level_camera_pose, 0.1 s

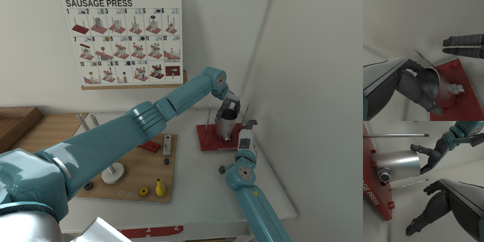R 291 441 396, 70 50 52, -5 -69 72, 96, tips 15 -12 123, 21 106 124, 4 106 125. L 206 415 514, 0 100 0, -86 0 -51, 96, tips 15 12 123, 24 -105 124, 6 -106 126. Base. Head 27 41. Camera 550, 0 66 75, 100 0 0
R573610349570550552495431572096t500500500i500500500m500500500 L551604378500600500414500449096t500500500i500500500m500500500 B500500500 E500500

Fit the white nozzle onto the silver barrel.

L551603378500600500414500449096t500501500
